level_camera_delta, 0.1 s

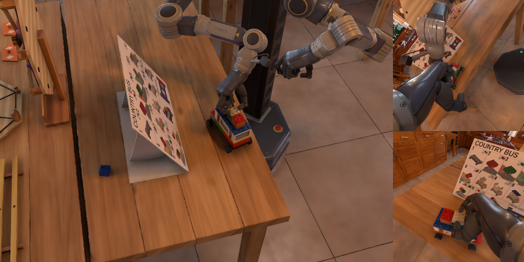R 118 1000 909, 16 90 -41, -91 -2 -40, 16, tips 16 25 107, 17 67 109, 7 45 63, -10 43 56, -22 42 51. L 308 927 998, 0 100 0, 98 0 -19, 27, tips 16 -18 106, 16 -76 108, 7 -43 74, -10 -40 66, -21 -39 59. Base. Camera 1129, 0 77 64, 100 0 0

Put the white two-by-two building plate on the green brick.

R500511500500500500485t500513494i503484492m500500500r500500500l500500500 L500500499500500500501t500500500i500500500m500499499r500500499l499500499 B500500500
